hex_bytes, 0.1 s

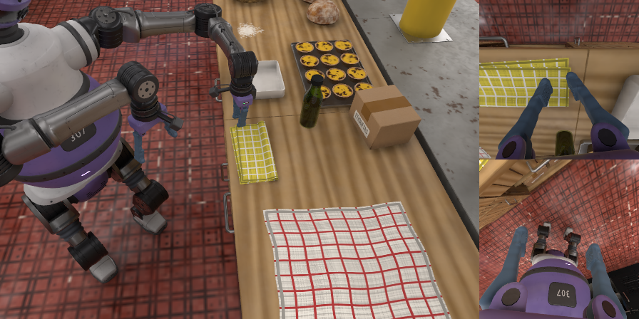R -219 697 598, 0 100 0, -64 0 -77, 100. L 0 813 809, -4 100 -2, -35 0 94, 26. Camera 871, 0 79 62, 100 0 0

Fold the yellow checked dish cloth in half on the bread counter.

7FF7FF80080080080000080380E7F7800800800BC7
